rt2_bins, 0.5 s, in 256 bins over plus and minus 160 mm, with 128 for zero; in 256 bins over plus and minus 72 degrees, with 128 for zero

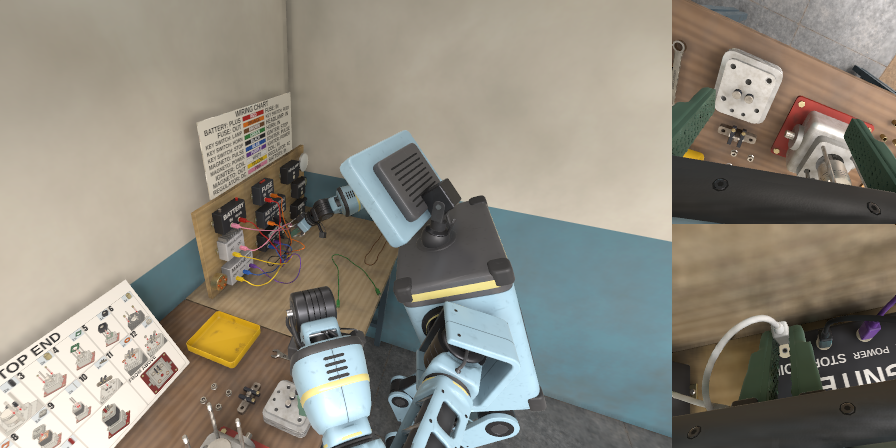R 639 -454 52, 68 -11 -73, 17 98 1, 11. L 340 335 229, 0 0 -100, -1 100 0, 110. Base. Camera 229 747 870, 15 -84 -52, -98 -20 4

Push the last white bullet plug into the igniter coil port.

0 134 123 131 128 125 128 255 128 128 128 128 128 128 0 128 128 128
